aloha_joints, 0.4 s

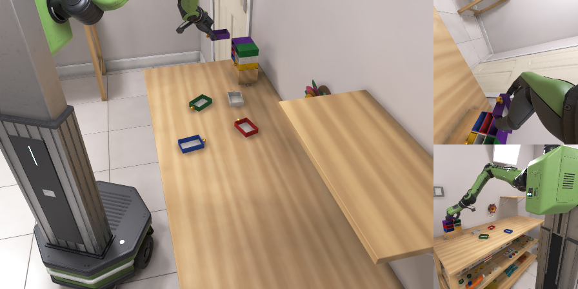R joints -44 121 111 -33 75, 533 -453 204, 31 -58 -76, 89 47 1, 33, tips 15 13 124, 15 76 125, 6 45 64, -10 42 58. Torso joints 710. Base. Camera -949 -843 895, 74 19 -65, 24 -97 -1
[-0.766, 2.110, 1.932, -0.574, 1.300, 0.34, 0.015, 0.013, 0.124, 0.015, 0.076, 0.125, 0.006, 0.045, 0.064, -0.010, 0.042, 0.058, 0.710, 0.000, 0.000, 0.000]

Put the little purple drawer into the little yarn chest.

[-0.771, 2.114, 1.929, -0.573, 1.304, 0.19, 0.016, 0.020, 0.124, 0.016, 0.068, 0.124, 0.006, 0.045, 0.064, -0.010, 0.042, 0.058, 0.684, 0.000, 0.000, 0.000]
